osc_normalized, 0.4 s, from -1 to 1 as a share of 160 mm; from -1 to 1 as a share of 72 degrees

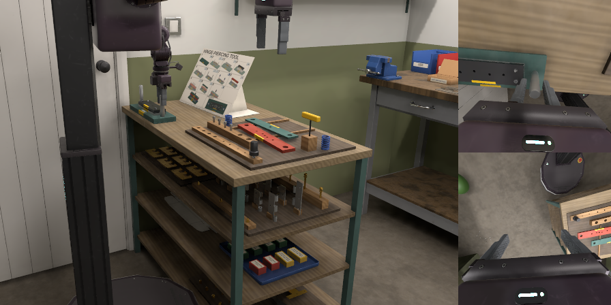R 339 -370 1236, 0 0 -100, 0 100 0, 110. L 256 529 908, 0 0 -100, 17 -98 0, 34. Base. Camera -157 -1420 1361, 33 89 -33, 94 -34 1

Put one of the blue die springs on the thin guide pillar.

[0.000, 0.000, 0.000, 0.000, 0.000, 0.000, -1.00, 0.033, -0.037, 0.318, 0.000, 0.000, 0.000, 0.39, 0.000, 0.000, 0.000]
